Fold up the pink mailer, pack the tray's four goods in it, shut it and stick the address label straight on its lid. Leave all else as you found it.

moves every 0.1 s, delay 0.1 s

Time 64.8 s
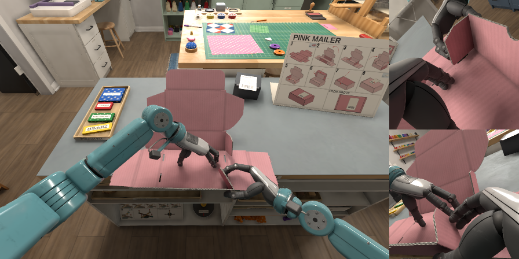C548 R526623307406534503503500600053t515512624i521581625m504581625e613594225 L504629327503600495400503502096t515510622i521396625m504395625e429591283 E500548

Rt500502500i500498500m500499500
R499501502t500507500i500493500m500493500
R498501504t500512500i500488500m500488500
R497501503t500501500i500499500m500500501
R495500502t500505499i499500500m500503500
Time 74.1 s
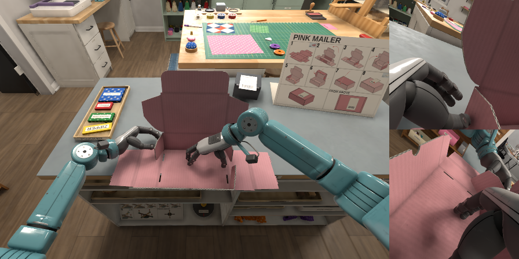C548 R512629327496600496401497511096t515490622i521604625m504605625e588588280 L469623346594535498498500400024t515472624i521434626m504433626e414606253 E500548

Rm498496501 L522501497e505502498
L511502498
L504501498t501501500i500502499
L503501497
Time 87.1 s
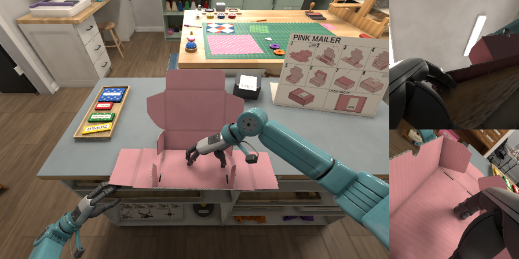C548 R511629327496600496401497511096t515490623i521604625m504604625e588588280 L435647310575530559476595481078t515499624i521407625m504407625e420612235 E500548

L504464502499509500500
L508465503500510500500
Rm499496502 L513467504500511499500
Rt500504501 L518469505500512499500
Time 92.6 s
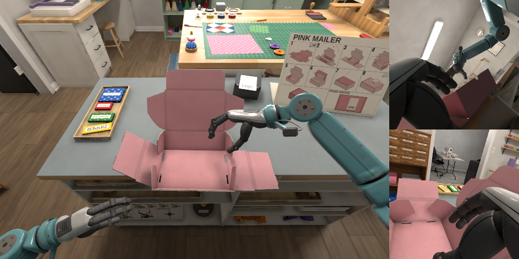C548 R522601328448580472427475564053t515513624i521581626m504581625e602587270 L453625286572557540444582486078t515499624i522407625m504407625e421606201 E500548

R509500502491512511500 L520496502499504510500
R508500502490512510500 L520496502499503510500
R507500502490512510500 L520496502500503511500
R507501503490512510500 L520497502500503511500
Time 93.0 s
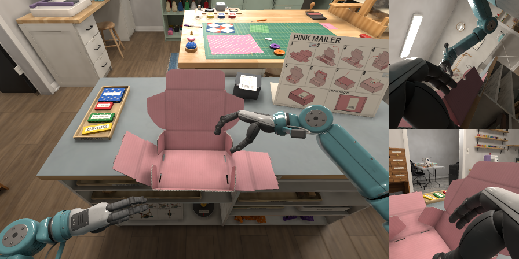C548 R525600329431567472444475579054t515512624i521581626m504581625e605590262 L461624287564568535431571488078t515499624i522407625m504407625e419606201 E500548

R506502503490512511500 L520497502499503510500
R505503503491513511500 L521497501499504510500
R505503503491513510500 L522497501499504511500
R504504503490512510500 L523497502500503511500
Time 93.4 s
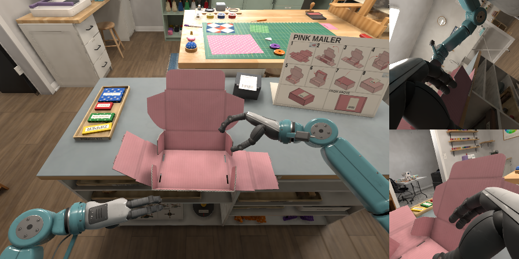C548 R527600331417551478464480591054t515512624i521581626m504581625e606594255 L469623287554578532420559491078t515499624i522407625m504407625e418607204 E500548

R503504504490512510500 L525498502501503510500
R503505504491512511500 L528499502502503509500
R503505503491512511500 L530500501503502508500
R502506503490513510500 L532503501505501506500
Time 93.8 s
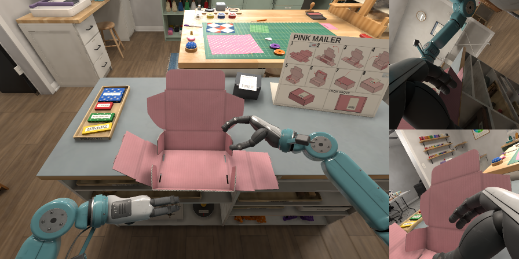C548 R528601333407535488483490598054t515512624i521581626m504581625e606597249 L480623288543585530411546496078t515499624i522407625m504407625e420609210 E500548

R502508503491512509500 L532505501507501503500
R501513502493510508500 L532506501508501501500e509503502
R501516502495507506500 L530507502508500500500e505502502
R500515501497503503500 L528506503508500500500e503502504
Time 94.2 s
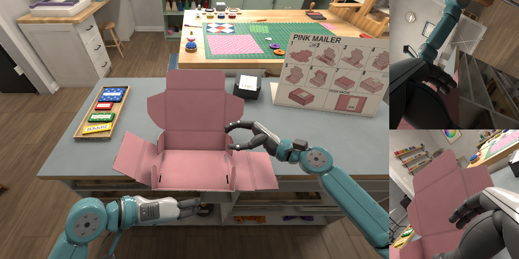C548 R529604334402520501501501600054t515512624i521581626m504581625e604600243 L493624289538585538409541501078t515499624i522407625m504407625e426611212 E500548

R500511501499501501500 L524504505507500500500e503502508
R500510500 L514499511e504503513
R500508498 L506495514500500499500e503504518
R499505495 L502493513495500499500e497503524
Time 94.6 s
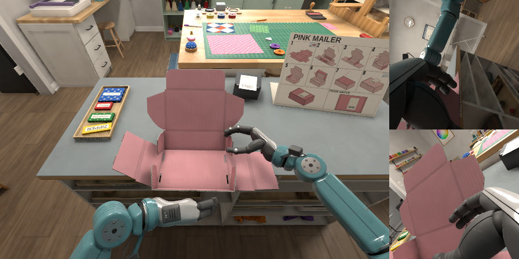C548 R529609335402517503504504600054t515512624i521581626m504581625e601602241 L503626292538581545408540504078t515499624i522407625m504407625e427612215 E500548

R499503491 L500495510492500500500e495502527
R499502489 L500495509489500500500
R498502489m498499500 L500495507488500500500
R498503489 L500495506488500501500
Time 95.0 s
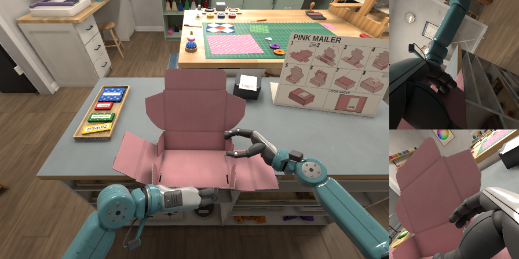C548 R529610332402518504505503600054t515512624i521581626m505582626e602602239 L504623296538585536409541500078t515499624i522407625m504406625e427613225 E500548

R498504489 L500496506488500501500e514502516
R499505490m498498500 L500497507488500500500e514501515
R499506490 L500497506490500500500
R499507490m497499499 L500498503494500500500
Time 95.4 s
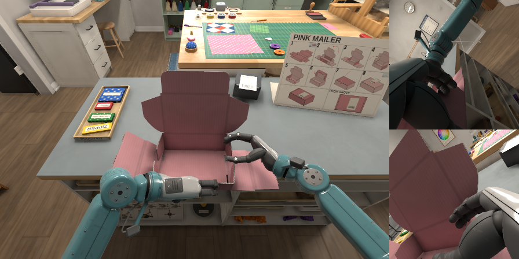C548 R528610328402517504505503600054t515512624i521581626m505581626e602602235 L504622298538590521408540493078t515499624i522407625m504406625e431614233 E500548

R499507491500499500500
R499507494504499500500
R499508498507498500500m497503501
R500508500508498500500
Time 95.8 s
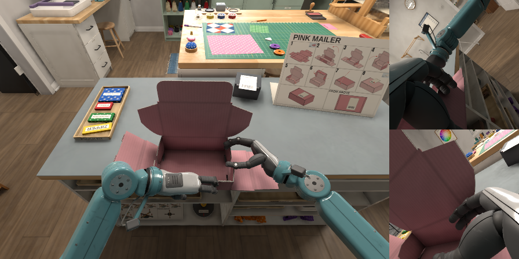C548 R528611324402517504504499600053t515512624i521581626m504579624e601603232 L504621299537591516408539491078t515499624i522407625m504407625e432614235 E500548

R500507500507498500500m497504501 L497501497m500500501
R500506500504499500500 L490501486502500500500
Rm497504500 L479501478504500500500
Rt498500500 L464501480505500500500m500500499e470494467
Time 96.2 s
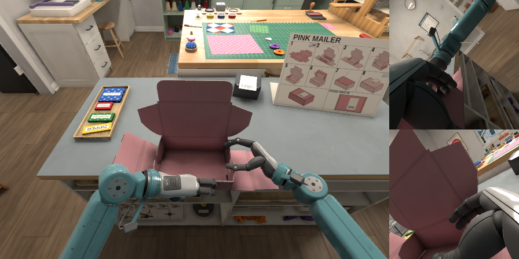C548 R527613324401517504502488599054t517512625i521581626m504580625e595607230 L502622296538591517408539492078t515499624i522407625m504406626e430614232 E500548

L454501486506499498500e465489465
L450502489506498494500e463484461
Rt497500500 L451504491505497490500e468481460
L456505494504496487500e479482463
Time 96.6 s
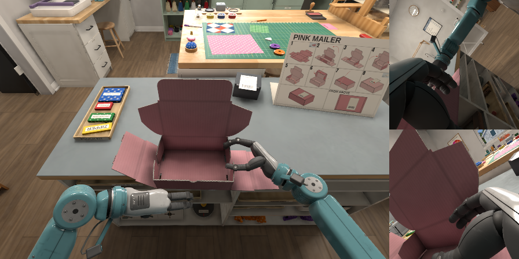C548 R528612324401517504502487599054t517512625i521581626m504582625e595607230 L484622289541588525410544494078t515499624i522407625m504407625e416609217 E500548

L461506496503495484500e491486469
Rt497499500 L464506497502495483500e500491476
L466506498501495483500
L468506498501494483500
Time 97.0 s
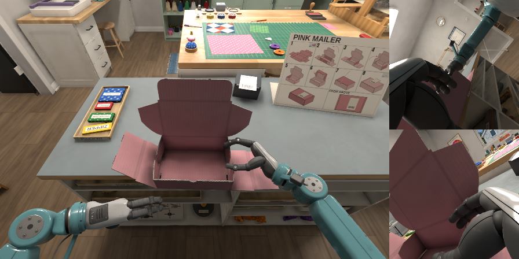C548 R528612324401517504502487599054t516513625i521581626m504582625e595607230 L467623287557575532423563491078t515499624i522407625m504406625e410603203 E500548

Rt496500499m498501501 L468505498501494483500
L468505498501495483500
L468506499501495483500
Rm498500500 L469507501501495483500
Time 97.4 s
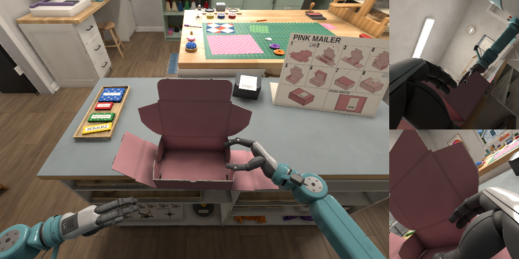C548 R528612324401517504502487599054t515513624i521581626m504582626e595607230 L453625286571558539442580486078t515499624i522407625m504406625e413603200 E500548

Rt496498500 L469507505501495483500
L471508515501495484500
L476509525501496487500
L484509535500498492500
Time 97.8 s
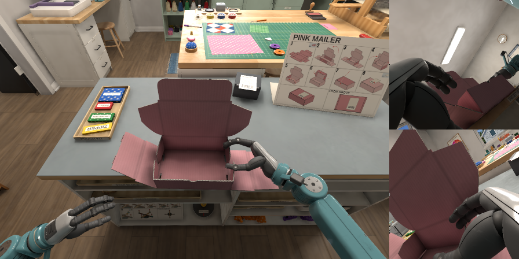C548 R528612324401517504502488599054t515513624i521581626m504582626e595607230 L440627289580538546466593484078t515499624i522407625m504406625e415606206 E500548

L492508541500499497500
Rm498500499 L498507543
L499506537
L500503520
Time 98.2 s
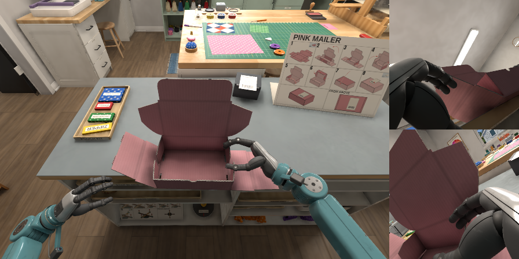C548 R528612324401517504502488599054t515512624i521581626m504581625e595607230 L436630305582531548473595485078t515499624i522407625m504406625e414610224 E500548

L500501506
hold
Rt497499500
Rm498501501 L500499500
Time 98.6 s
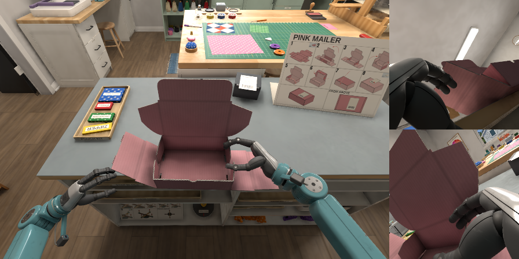C548 R528612324401517504502488599054t515512624i521581626m504581625e595607230 L436631310582531548473595484078t515499624i522407625m504406625e414610229 E500548

L506490501500504500500
L512480503500508500500e493497502
Rm498501500 L517476504500511500500
L520477504500511499500
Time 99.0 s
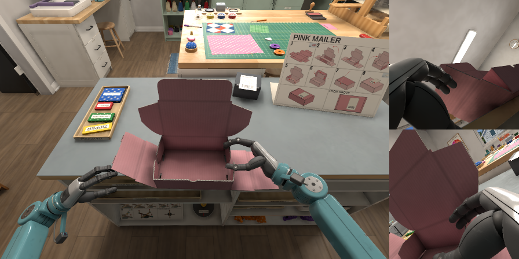C548 R528612324401517504502488599054t515512624i521581626m504581625e595607230 L438627311585532543472595486078t515499624i522407625m504406625e412609229 E500548

L523479505500510499500
L526481504499509500500
L527483504499508502500
L528485504499507503500
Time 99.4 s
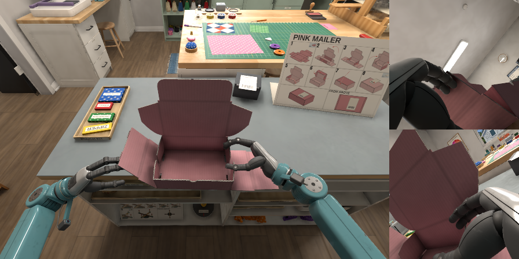C548 R528613324401517504502488599054t515512624i521581626m504581625e595607230 L448617312590531530470595490078t515499624i522407625m504406625e412609233 E500548

L529487504499507506500i499500500
L530489504498507508500
Rm498502500 L527492504499506505500
L524496504500505500500
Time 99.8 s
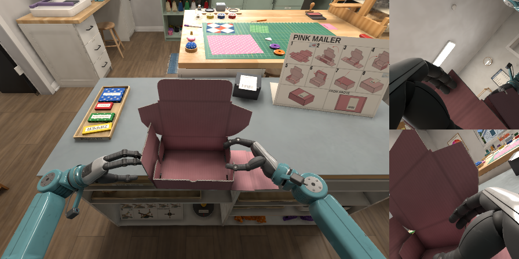C548 R528613324401517504502488599054t515512624i521581626m504581625e595607230 L461612313590540519461592491078t515499624i521407625m504406625e413609236 E500548

L521500504501504493500
L518503503502503488500
L511503502502501490500i500499500
Rt497498499
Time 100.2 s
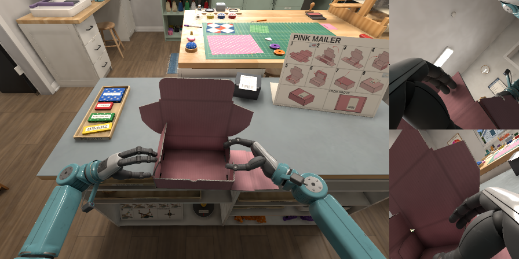C548 R528613324401517504502488599054t515513625i521581626m504582625e595607230 L470611314594532514469595495078t515499624i521407625m504406625e419611240 E500548

Li501499500
L501500501
Rm498501500 Lt500496500i500502500m500503500
L502500502500501500500t500494500i500506500m500505500
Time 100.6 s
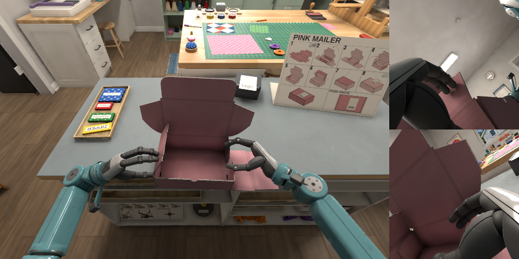C548 R528613324401517504502488599054t515513624i521581626m504582625e595607230 L471611314595528514472596496078t515499624i521406625m504407625e421611241 E500548

L503499503499502501500t500494500m500505500
L505499503498502508500t500494500i500506500m500505500e489497503
L507499502498502516500t500494500i500506500m500505500
Rt497497501 L510501502498503523500i500506500m500505500
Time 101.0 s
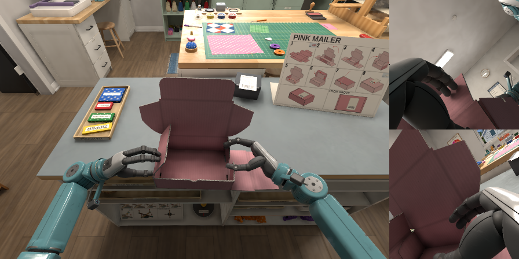C548 R528612324401517504502488599054t515513624i521581626m504581625e595607230 L472611314593535511465594495066t515493624i521412625m504413625e419611242 E500548

L511503504497505527500t500495500i500506500m500505500
Rm497501501 L510504504497505527500t500494500i500506500m500505500
L509504505498505526500t500499500i500506500m500504500
L509505505499505527500i500505500m500504500
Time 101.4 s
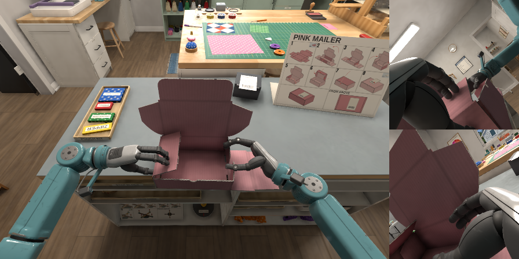C548 R528612324401517504502488599055t515511625i521581626m504582626e595607230 L475613315574567504433574496057t515491624i521419625m504419625e410606247 E500548

Rt497499499 L509506505499505529500i500505500m500504500
L509508504500505532500i500505500m500504500
Rm498500499 L509509504500506536500i500504500m500498501
L508510504500504538500t500493500i500502500m500500501
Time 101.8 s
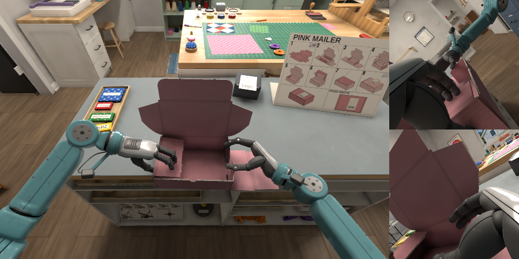C548 R528612324401517504502487599055t515512624i521581626m504582626e595607230 L478616316537593499407537502052t515491624i521425625m504423624e405599259 E500548

Rt497499500 L506510504501501536500t500492500i500502500
L503511503501500524500t500492500i500503500m500503500
L500511503501500512500t500493500i499504500m500504500
L498511502i499504500
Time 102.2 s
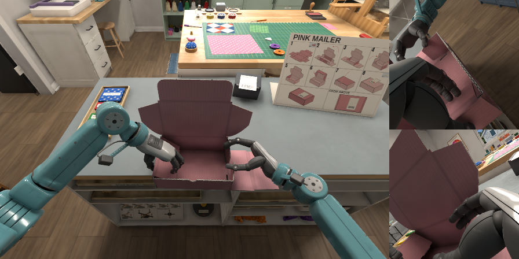C548 R528612324401517504502488599054t515512625i521581626m504581625e595607230 L478621317495600500400495505045t516485624i522428625m504424625e409592274 E500548

L498510501t500494500i500504500m500503500
L498509500500500500500t500494499i500504499m500503499
Rm498502501 L497508500t500493499i500504499m500504499
L497506500t500492499i500504499
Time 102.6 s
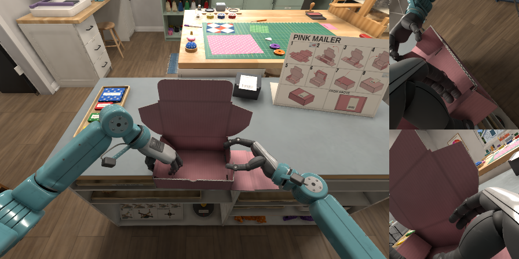C548 R528612324401517504502488599054t515512625i521581626m504581625e595607230 L477624318492600500400492505036t515481624i521432624m504428625e410592274 E500548

L497505501t500492499i500504500m500503500
Rt498499499 L498504501t500492499i500504500m500503500
L498503500500500500500t500492499i500505500m500503500
L498502500t500491499i500506499m500504500
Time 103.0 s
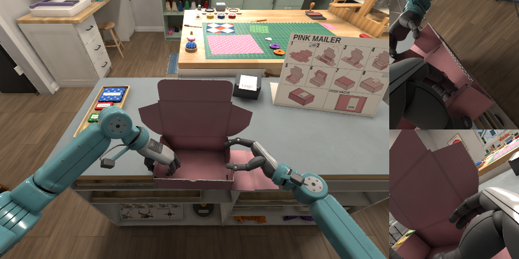C548 R528612324401517504502488599054t515513624i521581626m504581626e595607230 L476625318492600500400492505027t515476624i521436624m504432625e409593273 E500548

L498502501499500500500t500490498i500507498m500504499
L498502501t501489498i499509498m500504499
Rm499502500 L497502500500500500500t501489497i499510497m500504499
L496501500500500501500t501488497i499511497m500504499
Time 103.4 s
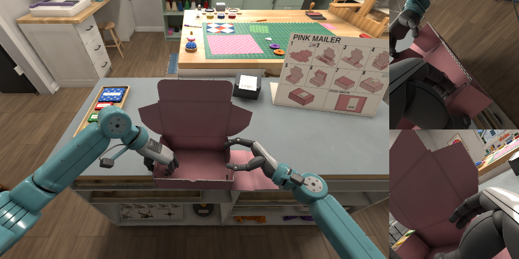C548 R528612324401517504502488599053t515513624i521581626m504581626e595607230 L475625318491600500401491505022t515473623i521436625m504435624e408592273 E500548

Rt497498501 Lt501487497i500512497m500505499
Rm498502500 L497501501t501486497i500513496
Rm498501499 Lt501485496i500514495m500505498
Rt497498500 L497501501500501499500t501484495m500506498
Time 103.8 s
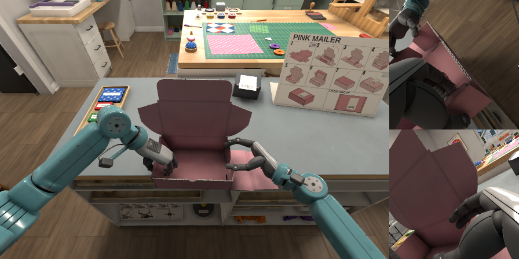C548 R528613324401517504502488599055t515512625i521581626m505582626e595607230 L474625318490599500401490505020t515472624i521437625m504436625e408592273 E500548

L497501501500501497500t501483495i499515495
L497500501500500495500
Rt497499499m497502500 L497500501499500495500t502482495i499516495m500506498
L497499501499500495500t502480494i499518494m500508497
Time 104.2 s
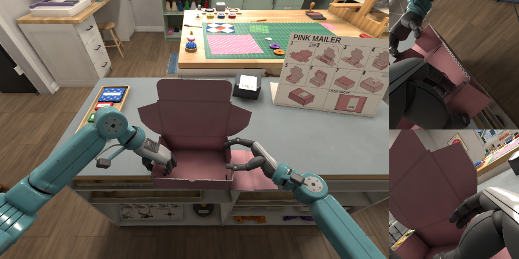C548 R528613324401517504502488599055t515512625i521581626m505581625e595607230 L474625318494600500400494505019t515471623i521437625m504436625e407592272 E500548

Rm497502501 L498499501499500495500t502479493i499520493m500509497
L498500501500500496500t502478493i499520493m500509497
Lt502477492i499519493m500508497
Rt497499500 Lt502477492i498517493m500506498
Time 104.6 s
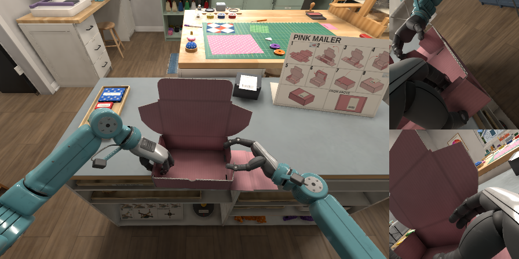C548 R528612324402517504502488599055t515512624i521581626m504582625e595607230 L473625318499600500400499505006t515465622i522445624m504443623e406593270 E500548

Rm498500500 L502499500t502478491i498515493m500505498
Lt502476491i498516493m501506499
Lt503475489i499518492m501506498
Lt503474489m501507498
hold
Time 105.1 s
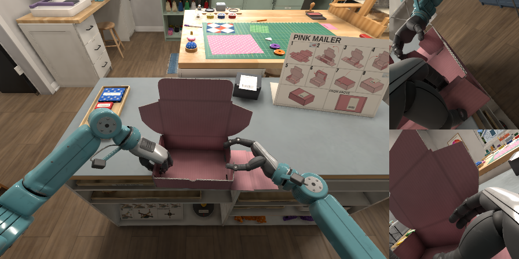C548 R528612324402517504502488599054t515512624i521581626m504582625e595607230 L473624318499600500400499505004t515464623i519446624m505445623e406593270 E500548

R499505500m498500500
R495501500
R491495500
R488486501
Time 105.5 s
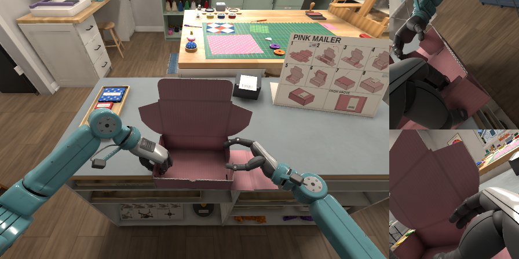C548 R527612324402517504502488599054t515512624i521581626m504582625e595607230 L473624318499600500400499505004t515465623i521446624m505446624e406593270 E500548

R487478501
R491482500t502500500m501500500e513491510 Lm500507496
Rt502501500m502500500e508494505
Rt502501500
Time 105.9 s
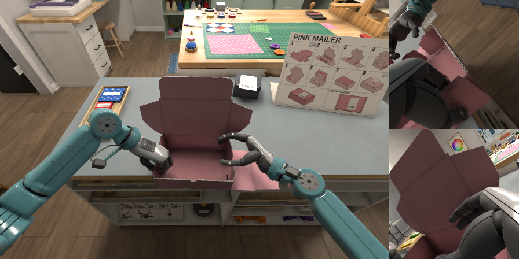C548 R522606324402517504502489599055t513511624i521581626m502582625e599604233 L473624318500600500400500505003t515464623i521446624m505446624e406593270 E500548

R500500500
hold
R499500500500499499500t501502500i500498500m500498500
R496499501503496495500t501505500i500495500m500495500
